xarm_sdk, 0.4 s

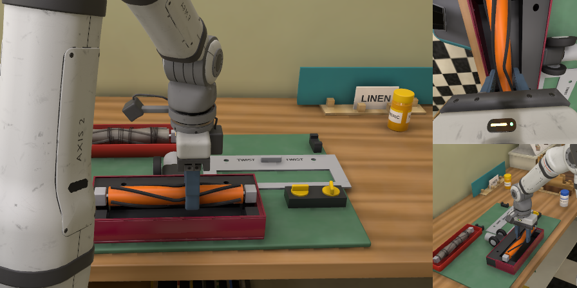R 457 -22 69, 1 0 -100, 93 37 0, 37. Base. Camera -309 -279 587, 85 24 -47, 29 -96 3
arm.set_servo_cartesian([457.2, -21.6, 69.3, 179.7, 0.4, 111.7])
arm.set_gripper_position(286)
base.move(0.0, 0.0, 0.0)

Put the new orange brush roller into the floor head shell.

arm.set_servo_cartesian([457.6, -22.3, 46.8, 179.7, 0.3, 111.7])
arm.set_gripper_position(0)
base.move(0.2, 0.0, 0.0)
